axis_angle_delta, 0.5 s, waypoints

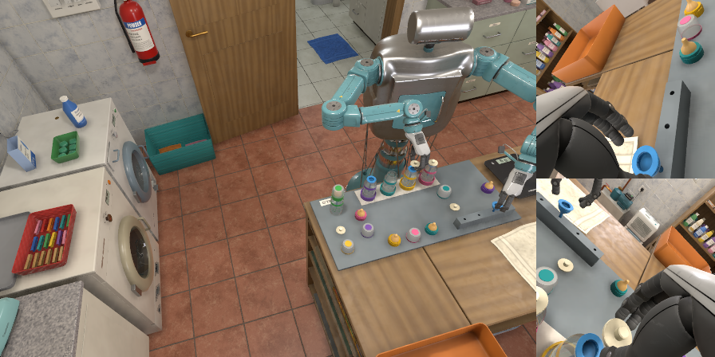R 433 -97 1036, 0 0 -100, 98 22 0, 32, tips 15 22 125, 21 70 126, 4 69 125. L 605 171 982, 0 0 -100, -84 54 0, 47, tips 15 -16 124, 21 -78 126, 4 -78 125. Base. Camera 1315 -613 2063, -64 -5 -76, 3 100 -9

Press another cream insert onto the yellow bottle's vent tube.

right position: -1.2 0.3 -0.9; rotation: -0.19 0.98 -0.07 0.4; gripper: 2.8; thumb: 0.0 0.2 -0.1; index: 0.1 -0.3 -0.1; middle: 0.0 -0.1 0.0
left position: 0.0 0.0 -0.1; gripper: 4.6; thumb: 0.0 0.0 0.0; index: -0.1 0.0 0.0; middle: 0.1 0.0 0.0
